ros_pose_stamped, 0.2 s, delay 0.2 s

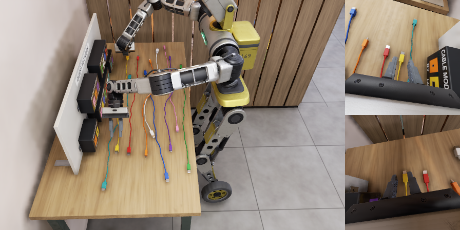R 491 -374 65, 0 -71 -71, -100 -1 0, 26. L 544 282 66, 7 70 -71, 99 -11 0, 27. Base. Camera 403 1137 1039, -9 -69 -72, -99 13 0
right_pose: {position: {x: 0.4908, y: -0.3740, z: 0.0650}, orientation: {x: 0.656, y: -0.650, z: 0.271, w: 0.272}}
right_gripper: {position: 0.0265}
left_pose: {position: {x: 0.5445, y: 0.2821, z: 0.0655}, orientation: {x: -0.688, y: -0.616, z: -0.284, w: 0.258}}
left_gripper: {position: 0.0274}
base: {forward: 0.0000, left: 0.0000, turn_left: 0.000}

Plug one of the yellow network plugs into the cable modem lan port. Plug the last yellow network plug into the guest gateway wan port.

right_pose: {position: {x: 0.4902, y: -0.3737, z: 0.0437}, orientation: {x: 0.630, y: -0.676, z: 0.260, w: 0.282}}
left_pose: {position: {x: 0.5469, y: 0.2959, z: 0.0411}, orientation: {x: -0.690, y: -0.614, z: -0.288, w: 0.253}}
base: {forward: -0.0003, left: 0.0000, turn_left: 0.000}
